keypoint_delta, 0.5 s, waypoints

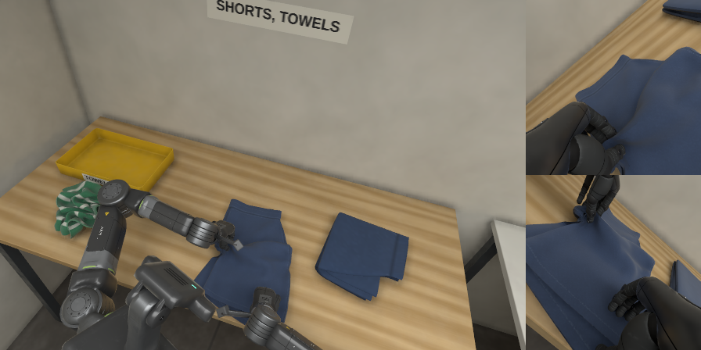R 60 992 452, -2 100 8, 18 -7 98, 46, tips 15 14 125, 21 75 125, 4 75 126, -12 76 122, -27 78 109. L -50 961 651, 4 100 -2, -37 0 -93, 0, tips 21 -45 122, 19 -61 126, 3 -56 125, -13 -51 121, -28 -53 109. Base. Camera 1010, 5 69 72, 100 -8 0

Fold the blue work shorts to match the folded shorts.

R501502502506498530494503468t502524496i500489499m500493498r500493500l500494500 L500501502500499500500500500t501469482i500527488m501511495r500500500l500500500 B502501500
